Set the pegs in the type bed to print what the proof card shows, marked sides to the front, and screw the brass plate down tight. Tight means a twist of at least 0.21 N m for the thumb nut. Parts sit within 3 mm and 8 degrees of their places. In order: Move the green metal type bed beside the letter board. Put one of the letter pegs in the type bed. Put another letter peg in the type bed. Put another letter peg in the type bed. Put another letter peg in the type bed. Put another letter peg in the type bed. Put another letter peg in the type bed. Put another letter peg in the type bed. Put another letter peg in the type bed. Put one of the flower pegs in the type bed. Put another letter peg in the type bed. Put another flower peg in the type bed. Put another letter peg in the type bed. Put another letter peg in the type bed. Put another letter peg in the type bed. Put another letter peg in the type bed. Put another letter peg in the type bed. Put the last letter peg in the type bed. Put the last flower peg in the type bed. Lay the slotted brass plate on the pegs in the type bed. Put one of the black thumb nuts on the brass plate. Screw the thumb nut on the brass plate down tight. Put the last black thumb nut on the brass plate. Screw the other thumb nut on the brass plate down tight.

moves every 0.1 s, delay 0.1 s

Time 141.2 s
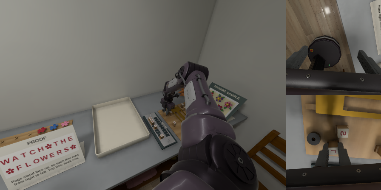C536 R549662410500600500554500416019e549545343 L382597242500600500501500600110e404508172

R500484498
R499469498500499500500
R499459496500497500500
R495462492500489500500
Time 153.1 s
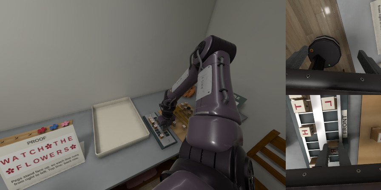C536 R539660369500600500592500539019e555523334 L382597242500600500501500600110e404508172

hold
hold
R500499498500499500511
hold
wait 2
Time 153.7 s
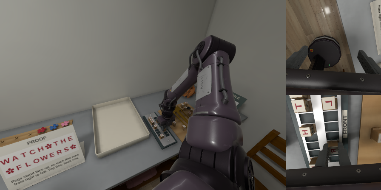C536 R539660368500600500592500540019e555523334 L382597242500600500501500600110e404508172

hold
hold
R501496499
R501490499
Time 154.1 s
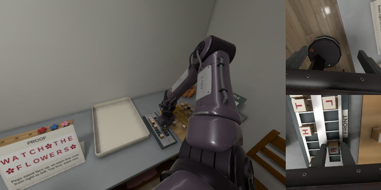C536 R539660368500600500592500540030e555523334 L382597242500600500501500600110e404508172

R501480501501502500500
R502470503500505500500
R506471510500512500500
R510482520500522500500
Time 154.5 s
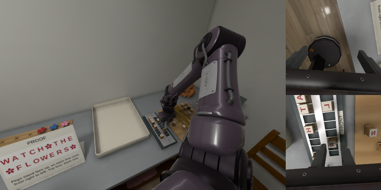C535 R540649371500600500595500531030e557516329 L382597242500600500501500600110e404508172

R515493529500531500500e508511504
R518498537500538500500e508519509
R520500540500541500500e509524511
R521500540500542500500
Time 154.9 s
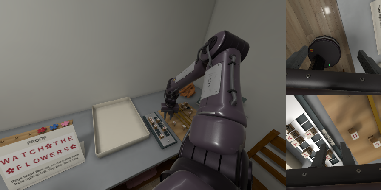C536 R548648386500600500597500477030e561523332 L382597242500600500501500600110e404508172

R521499539500542500500
R520499538500542500500
R518502535501538500500
R515508529501532499500
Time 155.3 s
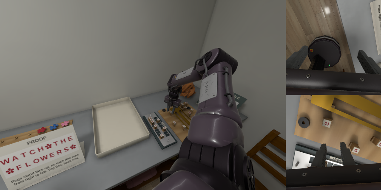C536 R556648403499600500566500425030e562536337 L382597242500600500501500600110e404508172

R511509520501522499500
R506507510501512500500
R502503503501505500500
R501500500
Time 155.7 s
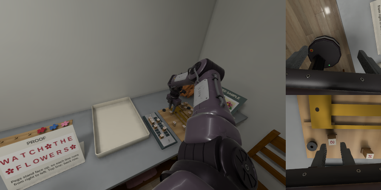C536 R560652409500600500547500412030e559543340 L382597242500600500501500600110e404508171

R500499499500500500500
hold
hold
R500502499
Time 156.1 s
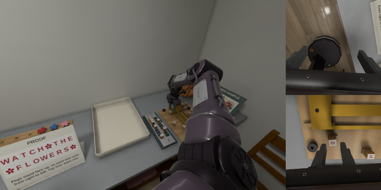C536 R560652410500600500547500412030e558543340 L382597242500600500501500600110e404508172

R500506499
R500510499
R499512499
R500513499
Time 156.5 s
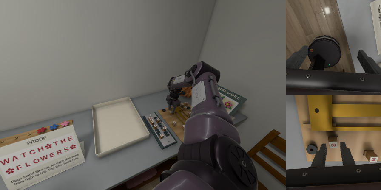C536 R560657410500600500547500412030e557546341 L382597242500600500501500600110e404508172

R500512499
R500508498
R500503498
R500500499
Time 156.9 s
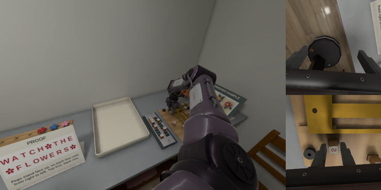C536 R560661410500600500547500412030e556549342 L382597242500600500501500600110e404508172

R500499499
hold
R500499498501500500470
hold
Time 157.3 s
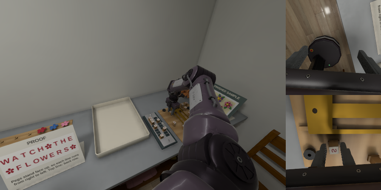C536 R559662410500600500547500412030e556549342 L382597242500600500501500600110e404508172

R501498498
hold
hold
hold
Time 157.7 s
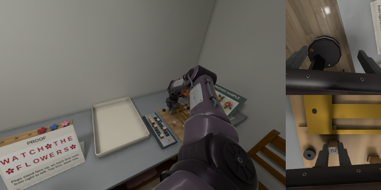C536 R560661410500600500547500412019e556549342 L382597242500600500501500600110e404508172

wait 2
R500492498
R500484498
R500471497
R499460495500503500500
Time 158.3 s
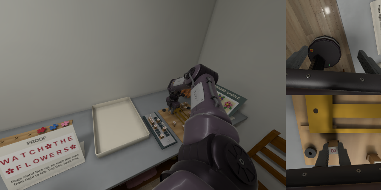C536 R560659410500600501547501412019e557547341 L382597242500600500501500600110e404508172

R496462489499510500500
R494471481499517500500
R491484471499526500500
R488494464499534500500e529496484
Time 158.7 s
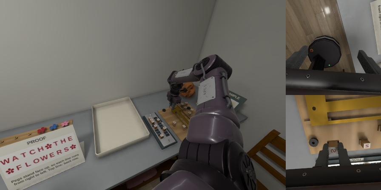C536 R557643405500600501529501404019e567537335 L382597242500600500501500600110e404508172

R486499460500538500500e524494484
R485498459500539500500e521493484
R485498457499541500500e519494484
R484498457499542500500
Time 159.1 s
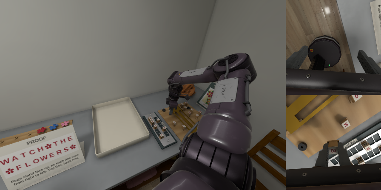C536 R551643388500600501472500404019e578534327 L382597242500600500501500600110e404508172

R484501457500542500500
R485503458500541500500
R487508463500536501500
R489514471500529501500
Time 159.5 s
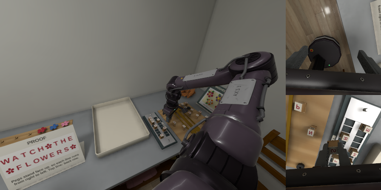C536 R545644372500600501425501433019e582532322 L382597242500600500501500600110e404508172

R493514481499519500500
R496509490499510500500
R498504495500504500500
hold
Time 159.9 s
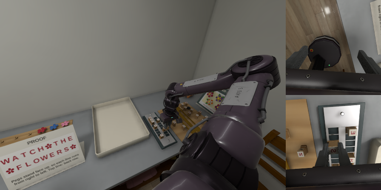C536 R541649363500600500408500460019e584535322 L382597242500600500501500600110e404508172

hold
hold
hold
hold
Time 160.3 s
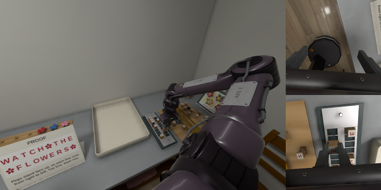C536 R541649363500600500408500460019e584535322 L382597242500600500501500600110e404508172

hold
R501500499
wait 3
R500502499500501500500
R500506500
